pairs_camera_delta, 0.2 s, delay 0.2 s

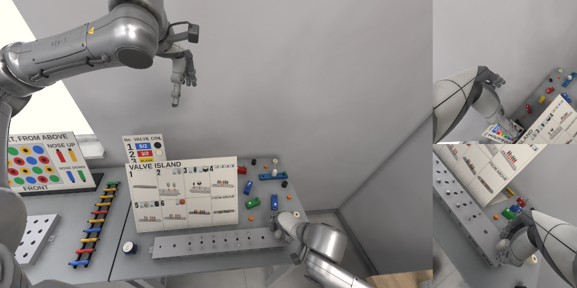R 236 343 674, 2 73 69, -41 -62 67, 32, tips 15 26 134, 26 74 136, 7 75 135, -11 44 68. L -87 -147 491, 0 73 68, -18 67 -72, 104, tips 9 10 133, 25 -112 135, 6 -113 135, -11 -113 131. Base. Head 11 43. Camera 769, 0 -73 -69

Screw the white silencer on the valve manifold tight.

R: position x=+1 y=-1 z=-1 rotation rx=-0.5 ry=-36.0 rz=-32.4 grip=-1 thumb thumb_x=+0 thumb_y=+0 thumb_z=+0 index index_x=+0 index_y=+0 index_z=+0 middle middle_x=+0 middle_y=+0 middle_z=+0 ring ring_x=+0 ring_y=+0 ring_z=+2 | L: position x=+0 y=+0 z=+1 | base forward=+0 left=+0 turn_left=+0.0
